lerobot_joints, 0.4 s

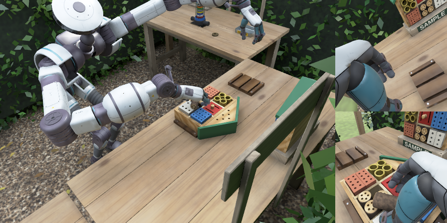R joints 128 43 -84 99 87 -50 53, 827 -6 124, -15 51 -85, 96 27 -1, 57, tips 21 19 153, 30 97 154, 6 97 154. L joints 154 51 -107 62 108 -64 -9, 941 471 244, 0 0 -100, -95 30 0, 51, tips 21 -23 153, 30 -94 155, 6 -94 154. Torso joints 252. Camera 1230 -882 940, -40 62 -68, 87 49 -7
{"right_j1.pos": 128.3, "right_j2.pos": 43.1, "right_j3.pos": -83.6, "right_j4.pos": 99.1, "right_j5.pos": 87.1, "right_j6.pos": -49.6, "right_j7.pos": 52.8, "right_grip.pos": 48, "right_thumb_x.pos": 21.5, "right_thumb_y.pos": 19.2, "right_thumb_z.pos": 153.4, "right_index_x.pos": 29.7, "right_index_y.pos": 96.7, "right_index_z.pos": 154.2, "right_middle_x.pos": 5.8, "right_middle_y.pos": 96.9, "right_middle_z.pos": 154.4, "left_j1.pos": 153.6, "left_j2.pos": 51.1, "left_j3.pos": -106.6, "left_j4.pos": 61.7, "left_j5.pos": 107.6, "left_j6.pos": -64.2, "left_j7.pos": -8.8, "left_grip.pos": 43, "left_thumb_x.pos": 21.2, "left_thumb_y.pos": -22.5, "left_thumb_z.pos": 152.9, "left_index_x.pos": 30.2, "left_index_y.pos": -93.6, "left_index_z.pos": 154.8, "left_middle_x.pos": 5.6, "left_middle_y.pos": -93.5, "left_middle_z.pos": 154.4, "t1.pos": 251.7}

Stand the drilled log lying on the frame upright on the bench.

{"right_j1.pos": 127.6, "right_j2.pos": 42.7, "right_j3.pos": -84.0, "right_j4.pos": 99.6, "right_j5.pos": 85.0, "right_j6.pos": -49.0, "right_j7.pos": 54.3, "right_grip.pos": 38, "right_thumb_x.pos": 21.5, "right_thumb_y.pos": 26.2, "right_thumb_z.pos": 153.5, "right_index_x.pos": 29.7, "right_index_y.pos": 91.4, "right_index_z.pos": 154.2, "right_middle_x.pos": 5.9, "right_middle_y.pos": 89.7, "right_middle_z.pos": 154.4, "left_j1.pos": 153.6, "left_j2.pos": 51.1, "left_j3.pos": -106.6, "left_j4.pos": 61.8, "left_j5.pos": 107.6, "left_j6.pos": -64.2, "left_j7.pos": -8.8, "left_grip.pos": 43, "left_thumb_x.pos": 21.3, "left_thumb_y.pos": -22.2, "left_thumb_z.pos": 152.9, "left_index_x.pos": 30.2, "left_index_y.pos": -93.6, "left_index_z.pos": 154.7, "left_middle_x.pos": 5.6, "left_middle_y.pos": -93.6, "left_middle_z.pos": 154.3, "t1.pos": 251.8}
